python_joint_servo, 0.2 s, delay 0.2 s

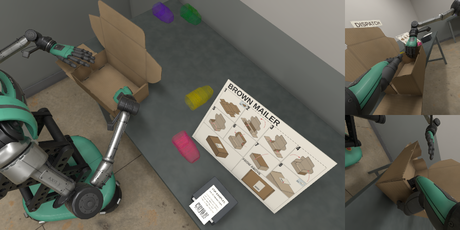R joints 17 45 -24 115 73 -66 -75, 436 -140 859, 42 6 -91, -15 99 -1, 21, tips 16 32 123, 21 69 125, 4 67 124, -13 65 121, -28 68 109. L joints -21 22 10 130 80 -64 -49, 343 133 890, 16 -49 -85, -55 68 -49, 28, tips 56 -104 75, 27 -140 101, 4 -153 102, -18 -145 98, -40 -123 85. Torso joints 280. Base. Camera 213 -692 1794, 32 37 -87, 78 -62 2
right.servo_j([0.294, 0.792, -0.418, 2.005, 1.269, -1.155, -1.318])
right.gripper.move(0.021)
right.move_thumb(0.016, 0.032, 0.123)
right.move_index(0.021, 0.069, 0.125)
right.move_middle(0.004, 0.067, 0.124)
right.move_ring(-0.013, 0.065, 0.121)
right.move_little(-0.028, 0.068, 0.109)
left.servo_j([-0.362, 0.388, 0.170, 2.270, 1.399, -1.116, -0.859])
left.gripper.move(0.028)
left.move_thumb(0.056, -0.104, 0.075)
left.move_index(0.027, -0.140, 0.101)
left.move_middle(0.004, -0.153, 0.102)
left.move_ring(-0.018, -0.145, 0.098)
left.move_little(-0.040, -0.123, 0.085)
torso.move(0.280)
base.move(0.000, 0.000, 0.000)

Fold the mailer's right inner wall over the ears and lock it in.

right.servo_j([0.287, 0.801, -0.408, 1.998, 1.281, -1.155, -1.331])
right.gripper.move(0.004)
right.move_thumb(0.018, 0.060, 0.111)
right.move_index(0.020, 0.051, 0.120)
right.move_middle(0.005, 0.057, 0.121)
right.move_ring(-0.013, 0.062, 0.120)
right.move_little(-0.028, 0.065, 0.109)
left.servo_j([-0.637, 0.281, 0.439, 2.377, 1.559, -1.070, -1.063])
left.move_thumb(0.054, -0.105, 0.075)
left.move_index(0.027, -0.142, 0.098)
left.move_ring(-0.018, -0.145, 0.097)
left.move_little(-0.040, -0.123, 0.084)
